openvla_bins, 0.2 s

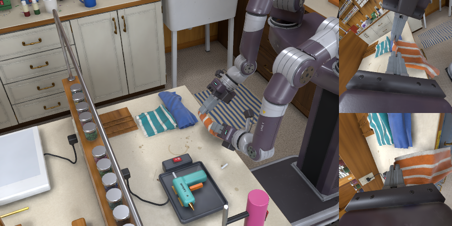R 127 -9 1381, -63 73 26, 68 35 65, 3. L 163 50 1312, -50 -27 82, 75 34 57, 3. Base. Camera 1780, -4 -76 -64

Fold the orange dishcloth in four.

121 130 126 127 128 128 0 121 131 126 126 125 128 12 128 128 128
